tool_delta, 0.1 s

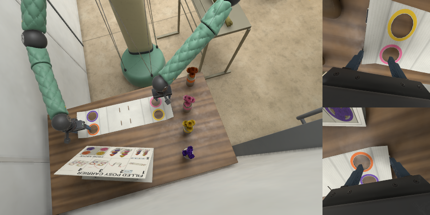R -565 1013 200, -1 100 0, -98 0 -20, 78. L -63 1013 398, 0 100 1, -98 0 -20, 71. Base. Camera 1059, -7 95 31, 100 7 0

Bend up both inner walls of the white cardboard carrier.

R499518516501500500484 L498481518500501500491 B500500500
